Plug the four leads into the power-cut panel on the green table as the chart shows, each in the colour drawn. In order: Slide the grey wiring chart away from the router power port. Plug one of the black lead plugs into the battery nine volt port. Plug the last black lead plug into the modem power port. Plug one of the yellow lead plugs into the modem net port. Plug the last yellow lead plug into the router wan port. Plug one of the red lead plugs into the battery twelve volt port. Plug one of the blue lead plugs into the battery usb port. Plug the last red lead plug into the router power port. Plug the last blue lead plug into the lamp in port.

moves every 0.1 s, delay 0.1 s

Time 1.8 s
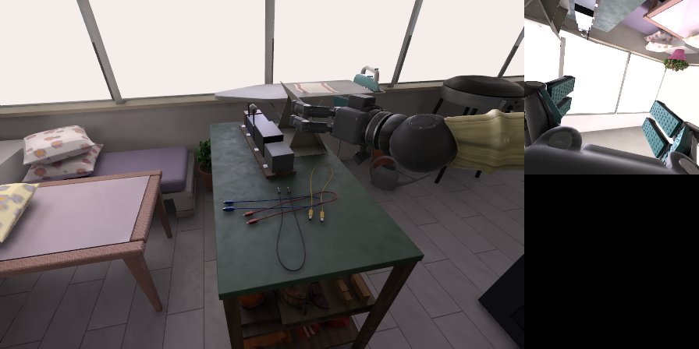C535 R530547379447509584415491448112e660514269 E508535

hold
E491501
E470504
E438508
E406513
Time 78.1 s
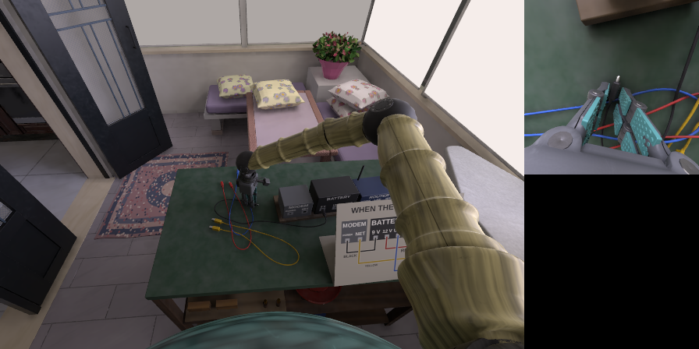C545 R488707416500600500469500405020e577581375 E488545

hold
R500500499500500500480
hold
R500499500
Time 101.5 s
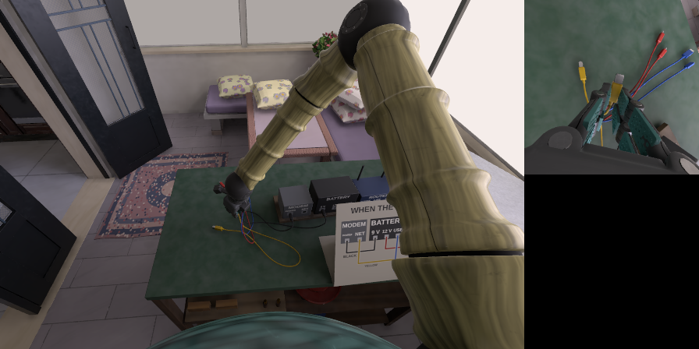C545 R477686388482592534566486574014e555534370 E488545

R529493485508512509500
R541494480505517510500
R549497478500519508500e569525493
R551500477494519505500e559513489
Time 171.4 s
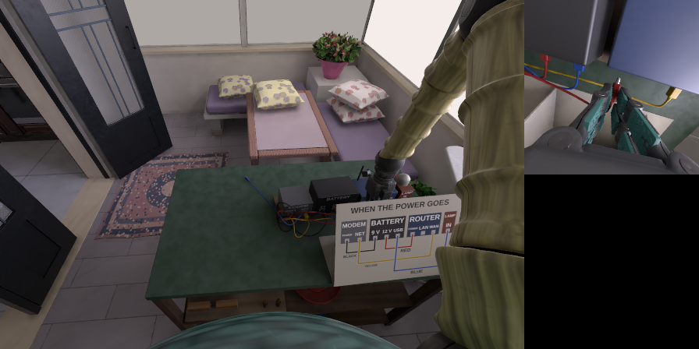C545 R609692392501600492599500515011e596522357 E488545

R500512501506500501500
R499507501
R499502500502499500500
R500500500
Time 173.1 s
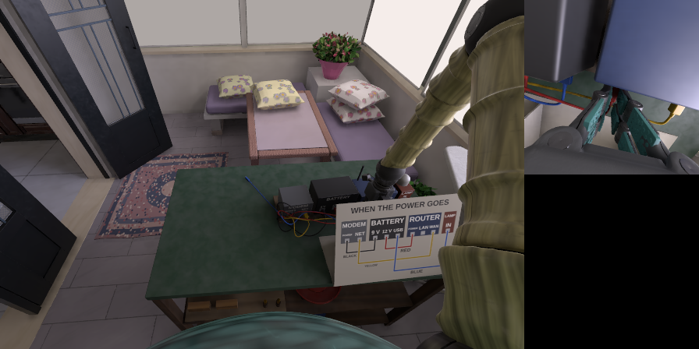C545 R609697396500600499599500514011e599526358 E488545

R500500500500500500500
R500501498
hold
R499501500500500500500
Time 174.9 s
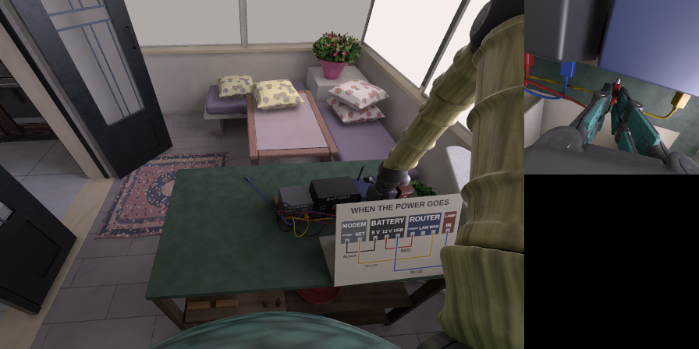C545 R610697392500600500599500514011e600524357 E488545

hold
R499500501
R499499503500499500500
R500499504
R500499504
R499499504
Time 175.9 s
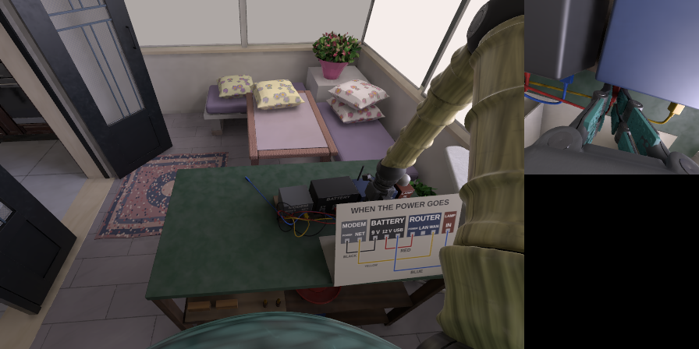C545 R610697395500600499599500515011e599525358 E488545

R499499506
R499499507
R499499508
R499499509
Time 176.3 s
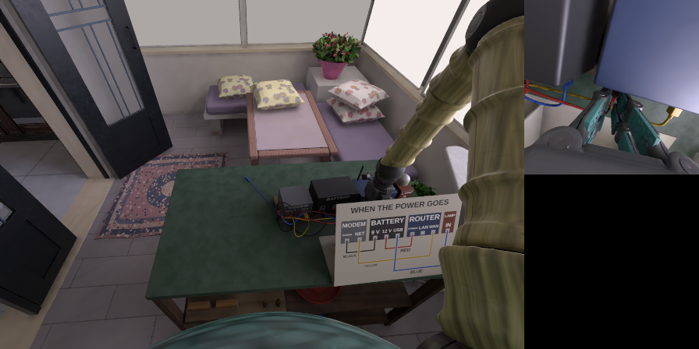C545 R609697397500600499599500515011e599526358 E488545

hold
R499499504
R500499501
R500499500
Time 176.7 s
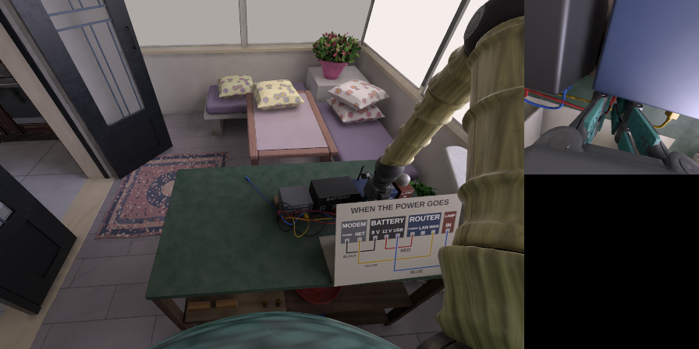C545 R609697398500600499599500515011e599526358 E488545

hold
R500499500
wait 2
R499499500500500500514
hold
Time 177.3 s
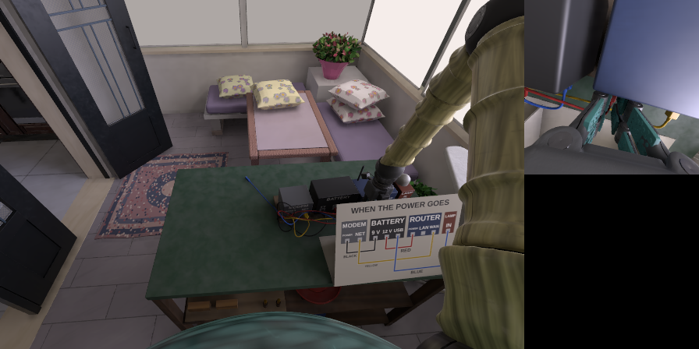C545 R609697397500600500599500515011e599526358 E488545

R499500499
hold
hold
R500498499
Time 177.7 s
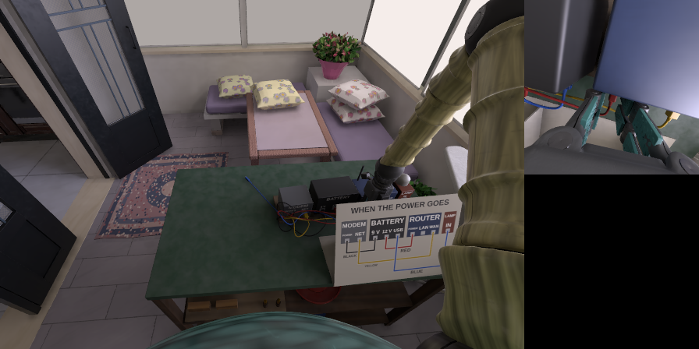C545 R609697397500600500599500515025e599526358 E488545

R500494498499500499500
R500486497497500499500
R499479498496500499500
R500473497495500499500
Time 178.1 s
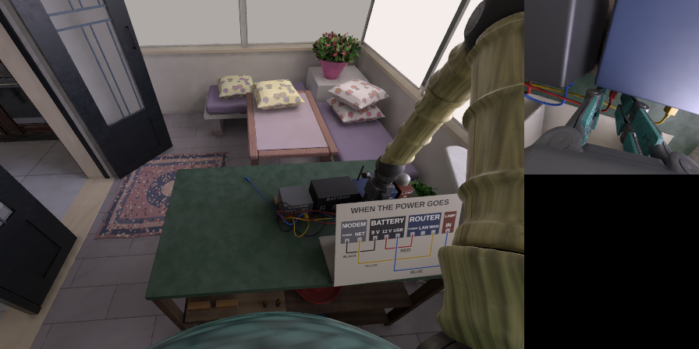C545 R609693396500600497599500515025e597521357 E488545

R499468497495500499500
R495463499495500499500
R491457498494500498500
R486451496492500498500
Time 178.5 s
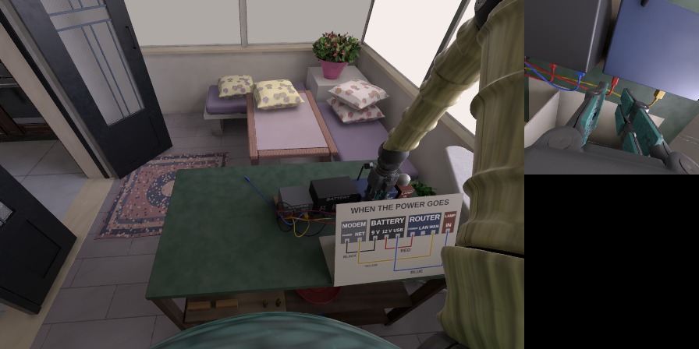C545 R608681396501600491599500515025e593513354 E488545

R474455495493500499500
R457472493
R445489491
R440497491
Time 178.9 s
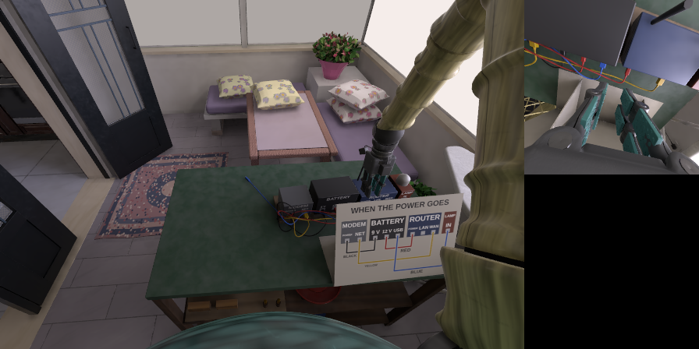C545 R594663393503599483599500515025e576498349 E488545

R439500490
R439501490500500500500
R439500490
R439500491501500501500
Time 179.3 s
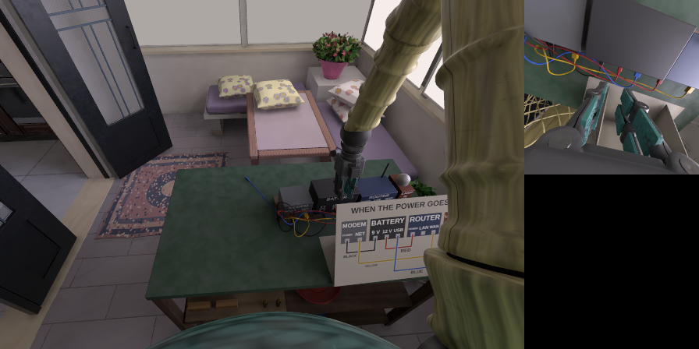C545 R567663389504598483599499515025e557496350 E488545

R439501491
R440500491501500501500
R443500500503500501500
R449501518506499502500
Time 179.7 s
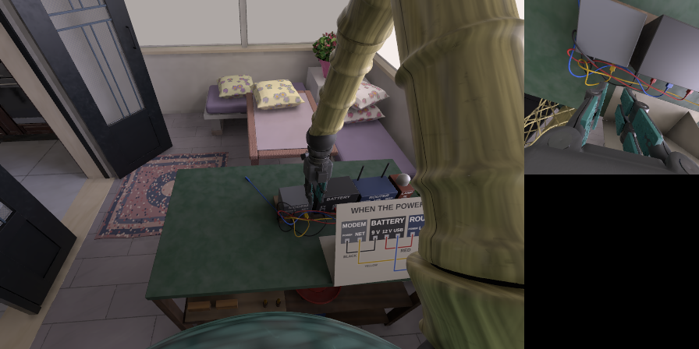C545 R541663386503599485599499515025e539495348 E488545

R457501533511497504500
R466502540520495505500
R473501541528494506500
R475500538532493507500
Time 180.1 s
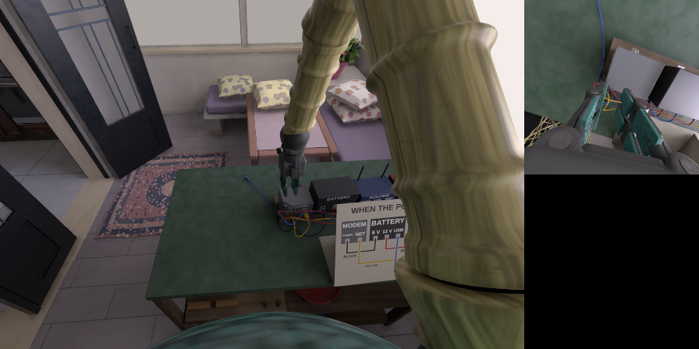C545 R525663398500600502598499519025e532496347 E488545

R474499537532493507500
R472499540530492506500
R469499543524492503508
R464499545515491501500
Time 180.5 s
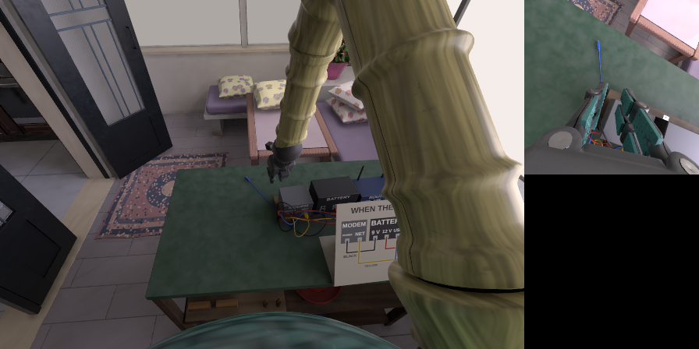C545 R512663418489586549595496530025e523502350 E488545

R462501546507491498513
R463507546500491496500
R467515542492492494500
R474524533483493491500
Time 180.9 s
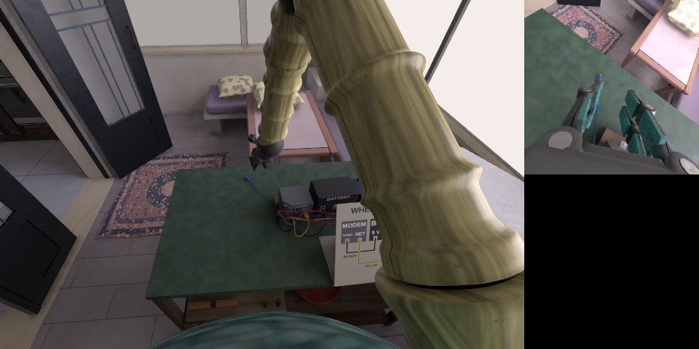C545 R496666438485584552590490542040e517513355 E488545

R482532523477493490500
R489537515474493490500
R494540510475494490503
R495542507481495492503
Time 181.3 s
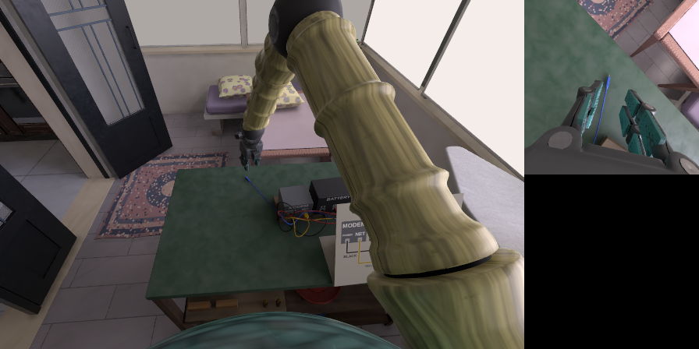C545 R488681447495598517584495554041e518536366 E488545

R495541505487497495500
R496535502494499498500
R498527501
R500517500
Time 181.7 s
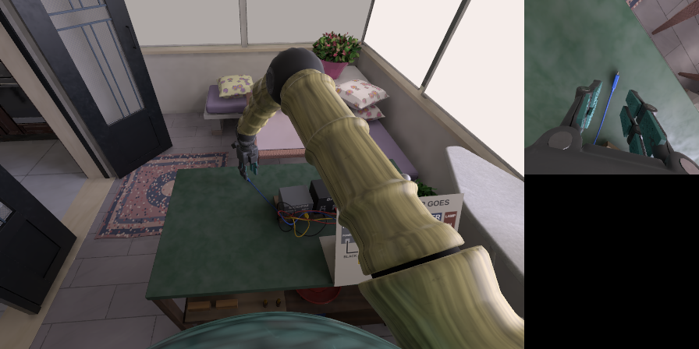C545 R486698449501600500581500558043e516556370 E488545

R500509500
R500504500
R500501500500500500500
hold
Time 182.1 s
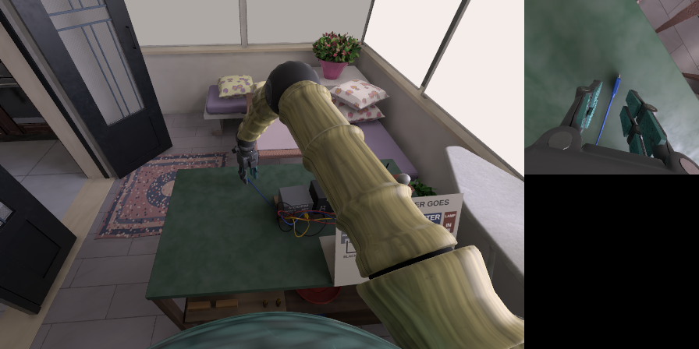C545 R486702449501600500581499558043e516558370 E488545

hold
hold
R500500500499500501490
R501502501497500504500
R502503502495500507500
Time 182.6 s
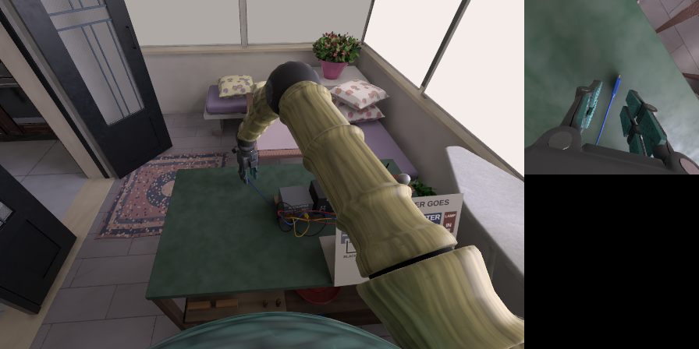C545 R486701449500600500581500558043e517558371 E488545

R504503503495500508491
R503503503495500508500
R503503502494500508500
R503503502494500508500
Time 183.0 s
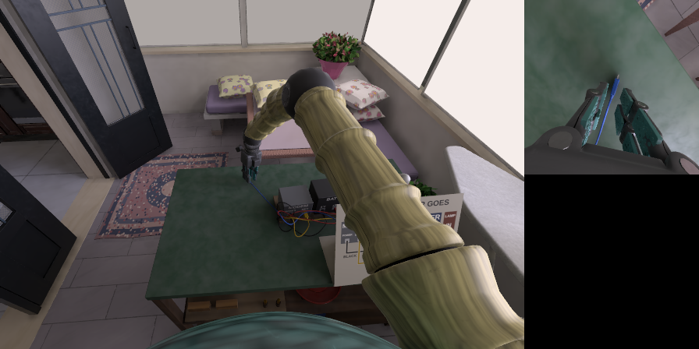C545 R487703450488599491580515558024e529565374 E488545

R503504502494500508491
R503503503494500508500
R503503503494500508500
R502503503495500508500
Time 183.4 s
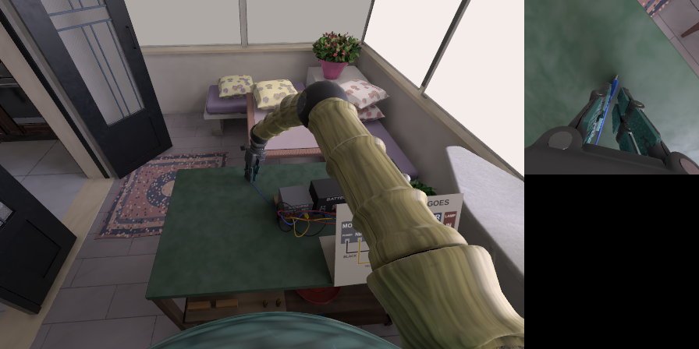C545 R489704452476595482578530556015e538574376 E488545

R502503501497500506500
R501503500
R500503500
R499503500
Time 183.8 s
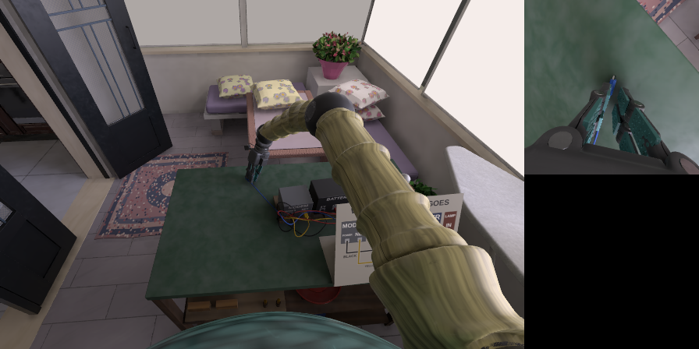C545 R489706452470593479575537555015e540578376 E488545

R500503500
R500500500
hold
hold
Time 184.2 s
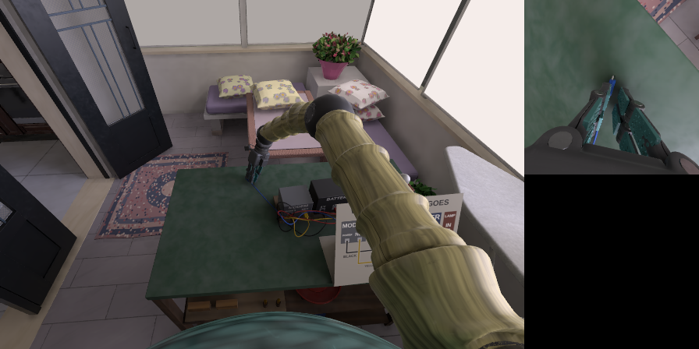C545 R489706452469593479575537555015e541578376 E488545

hold
hold
hold
R498500498
R496500497
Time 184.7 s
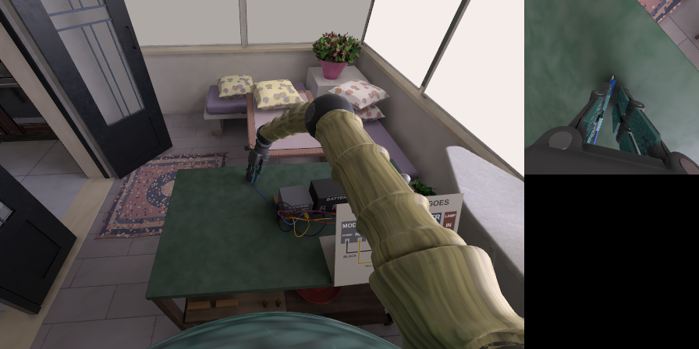C545 R489706452470593479575537554015e541578376 E488545

R495501496500500499500
R495502496501500498500
R495504496503500495500
R496504497506500492497
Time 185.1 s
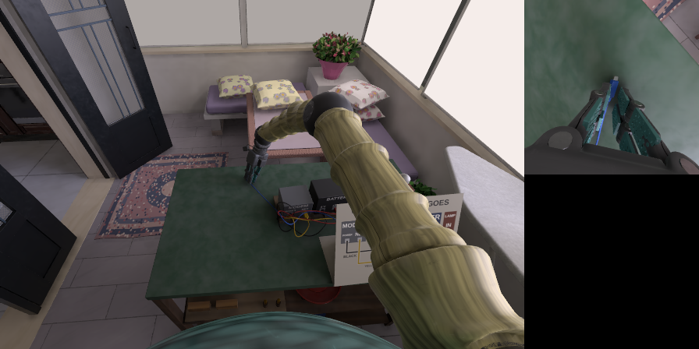C545 R487706451471594480576535555015e538575376 E488545

R497504498507500490500
R498501499507500489500
R499500499506500491497
R499500499505500494500
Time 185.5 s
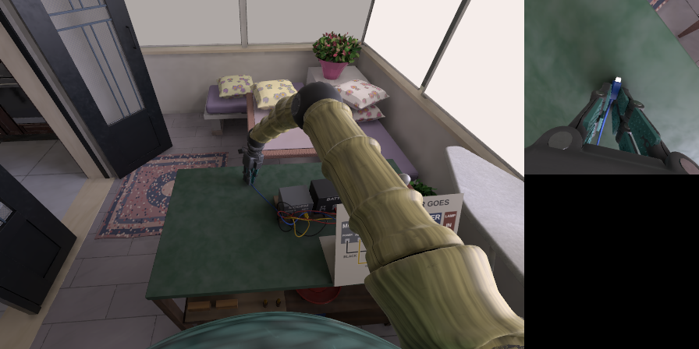C545 R486707450485598490580518557014e528568374 E488545

R499502499505500493500
R498503498506500491500
R497505498506500492500
R498506499504500494500
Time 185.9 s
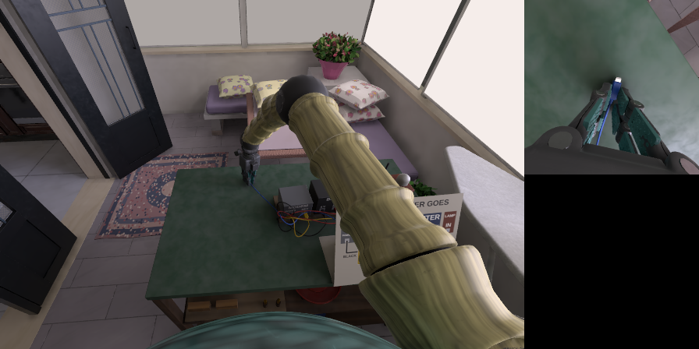C545 R486708450496600498581504558013e518565372 E488545

hold
R500503500
hold
hold
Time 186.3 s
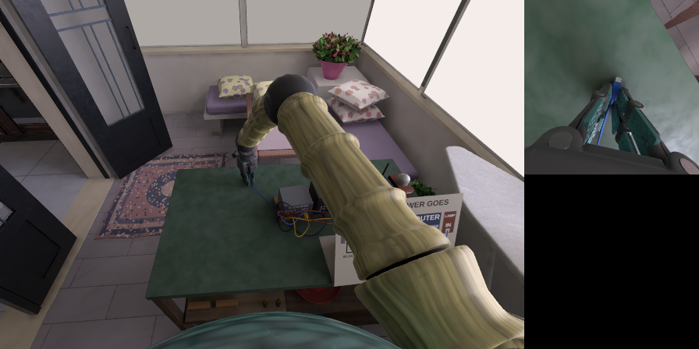C545 R485708450500600500581500558013e516564371 E488545

R500503500500500500494
R500503500500500500494
R500503500500500500494
hold
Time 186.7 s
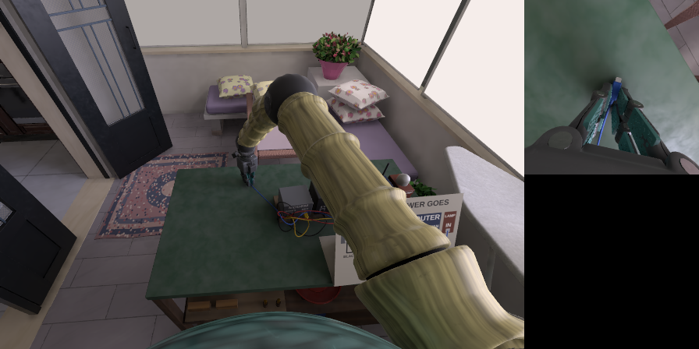C545 R486708450500600501581500558012e516564371 E488545

R500498500
R500489499
R500476498501500500500
R501465496504500501500
R501459495510502504500
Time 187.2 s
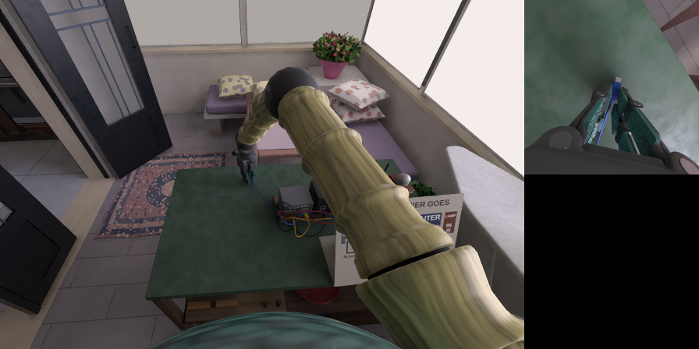C545 R486701449500600502581499558012e516554369 E488545

R502456493518503508500
R503454491524504510500
R504456488525505511500
R506461481523505511500
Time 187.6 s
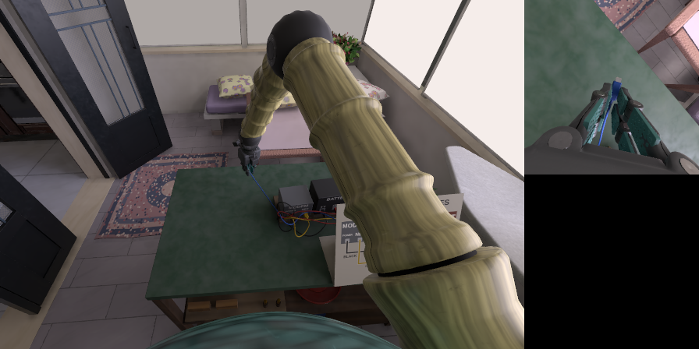C545 R487682446489594532585492552012e516526361 E488545

R511470468519505510500
R517479456512506508500
R519490447504507505500
R519498443498507504500
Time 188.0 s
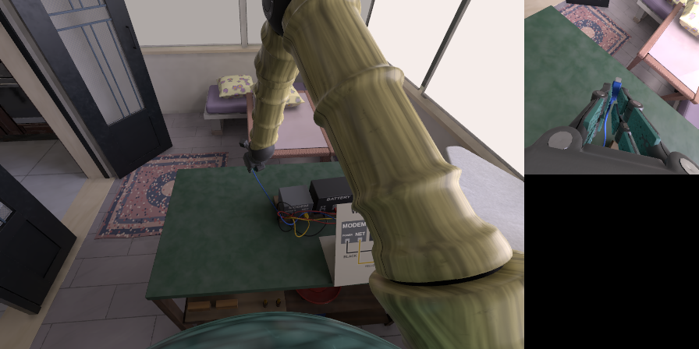C545 R493670430481581555590492542012e515511353 E488545

R518502441495506504500
R518502442495506503500
R518502441495506503500
R516501441492506502500
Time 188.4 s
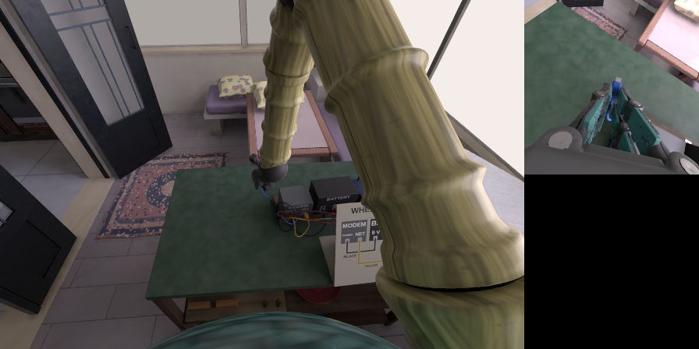C545 R501670404482583553594499533012e518503349 E488545

R517502443485506499500
R520502449478506496500
R524500458472506493500
R530497471469506491500
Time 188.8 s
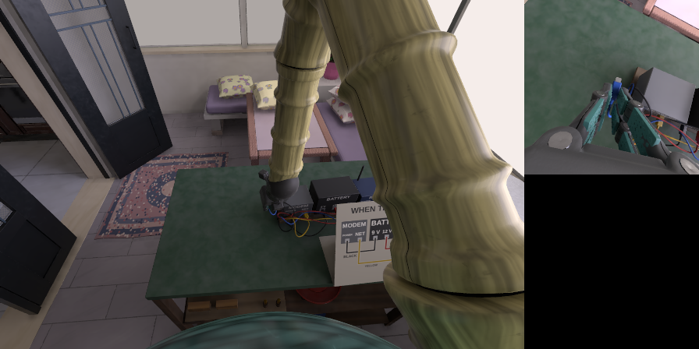C545 R508670382487592538597503525012e522498346 E488545

R538493488468505490500
R546490505472504491500
R553491518479503494500
R556494522487502497500
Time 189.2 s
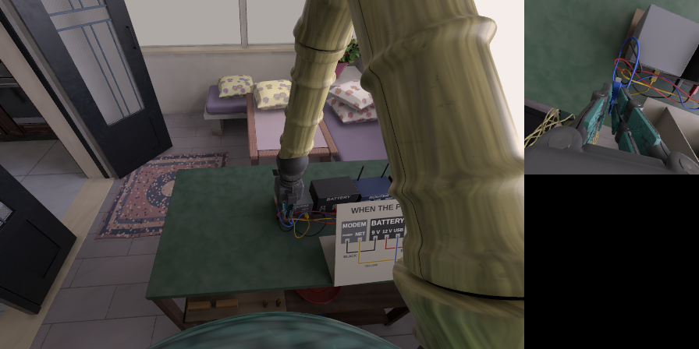C545 R527666376501600492599501516012e535494347 E488545

R559497519494500498500
R561499514
R561500511
R561500510500500499500
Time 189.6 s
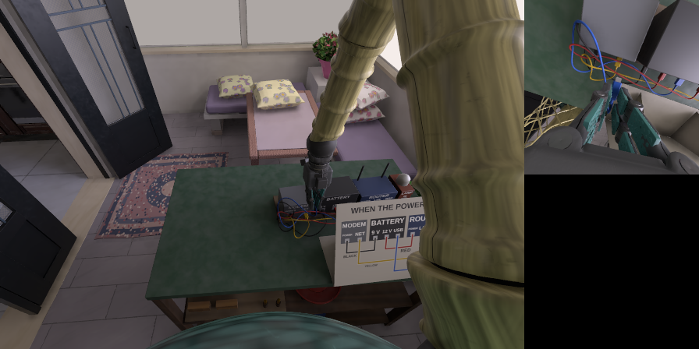C545 R553665383502599484599501515012e554496350 E488545

R562500510499500499500
R561499510
R559499510
R554499509
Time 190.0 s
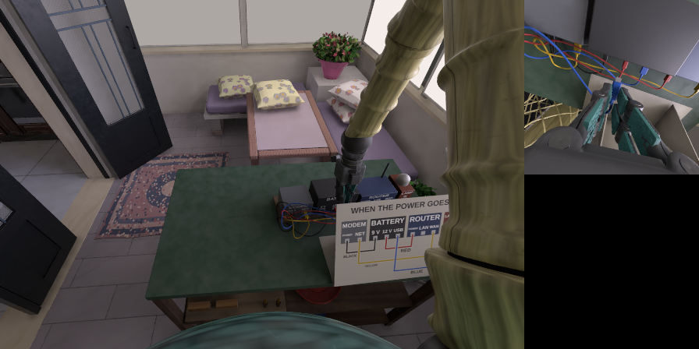C545 R580665387502599483599501515012e573498349 E488545

R549499508500500499500
R544499507499500499500
R539500506
R533500505
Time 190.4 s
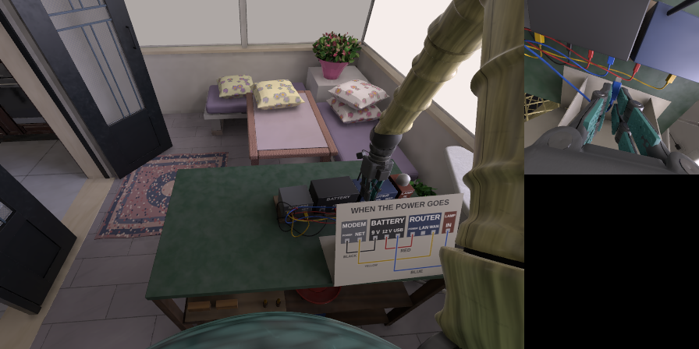C545 R599665390502598482599501515012e583500349 E488545

R526499503500500499500
R520499503
R515499502
R510499501500500499500
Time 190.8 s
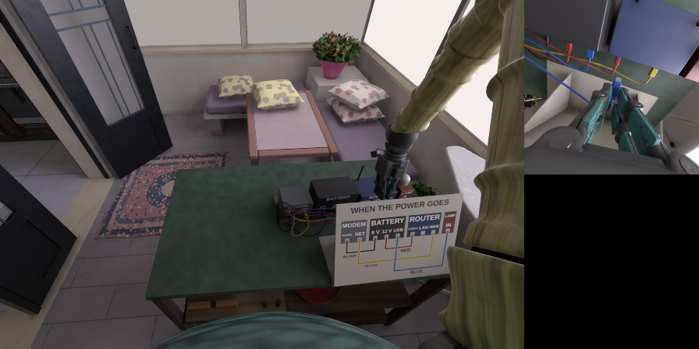C545 R611665392502598482599501515012e590503348 E488545

hold
hold
hold
hold
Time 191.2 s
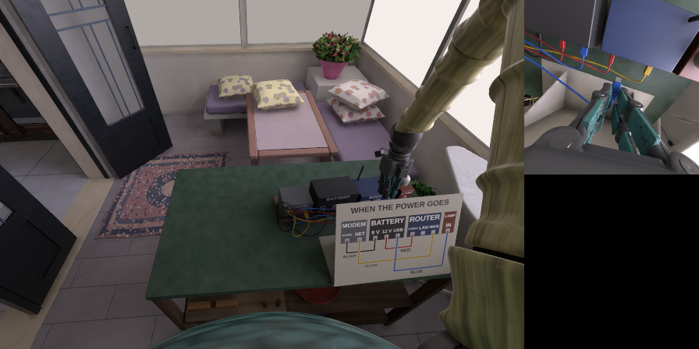C545 R614665392503598482599500515012e591503348 E488545

hold
hold
R505500501
R512499501
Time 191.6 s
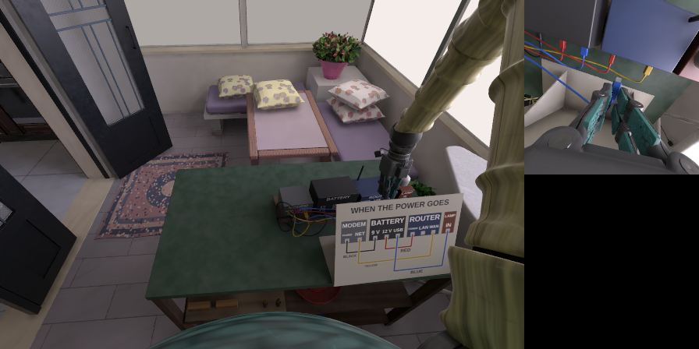C545 R614665392503598482599500515012e591503348 E488545

R519499501500500501500
R524500503
R531500504
R536500505500500499500
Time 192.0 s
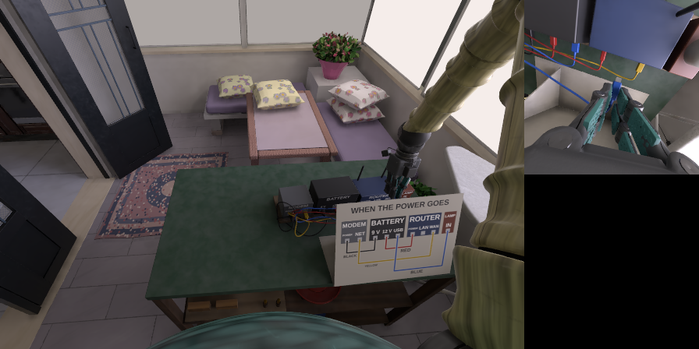C545 R621665393502598482599501515012e597505347 E488545

R538499506
R538499506499500499500
R538503506
R535510505
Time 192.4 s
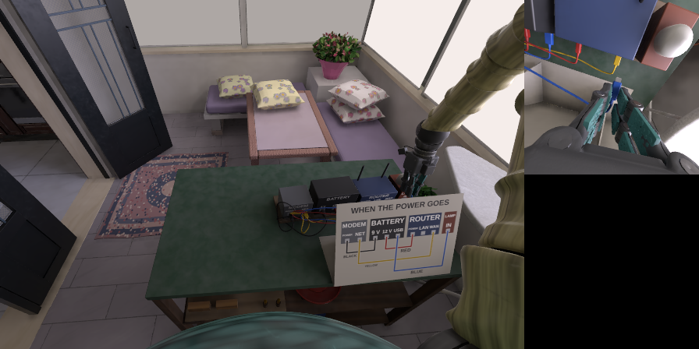C545 R640666396502598481599501515012e609511345 E488545

R526522504502500500500
R516533503505500500500
R509538502506500500500
R506538502506499500500
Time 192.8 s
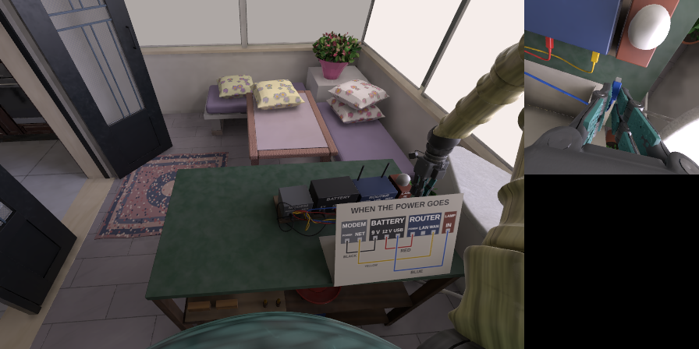C545 R650677397502599484599501514012e617522347 E488545

R504534502507499501500
R504530502508500501500
R503524502508500500500
R501519502507500500500
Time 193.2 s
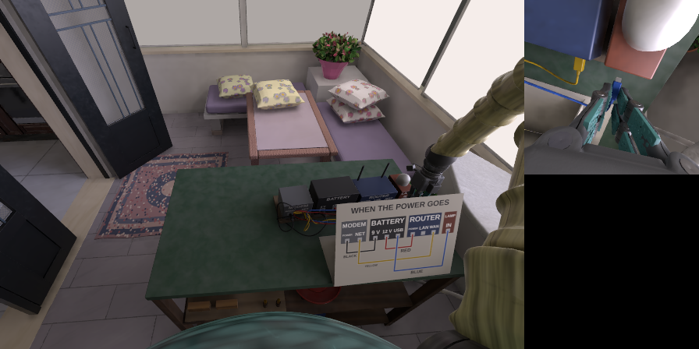C545 R653692398501600493599500515012e624532347 E488545

R499512501505500501500
R499506500503500500500
R499502500502500500500
R499501500
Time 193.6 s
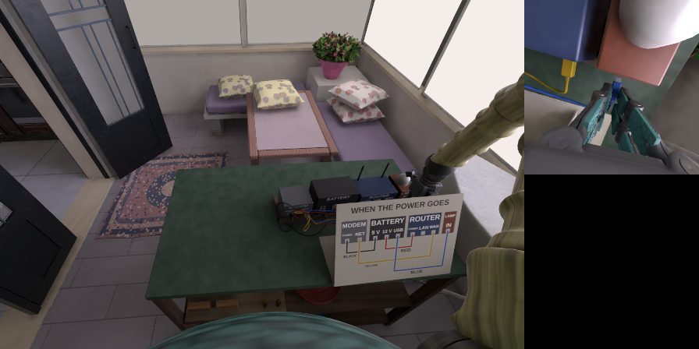C545 R653697399500600500599500514012e627534346 E488545

hold
hold
hold
R500498501
R500498503
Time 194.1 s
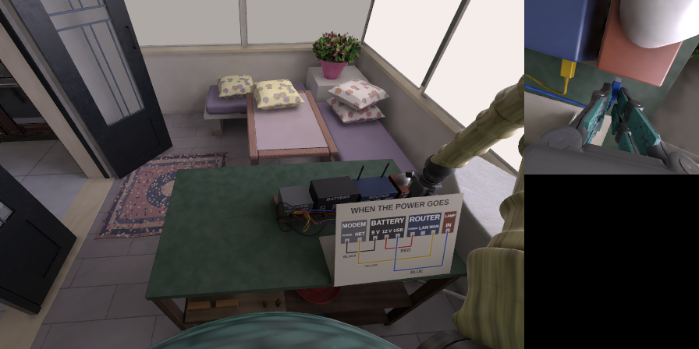C545 R653697399500600500599500514012e627534346 E488545

R500498504
R499499503
R499499503
R499499504
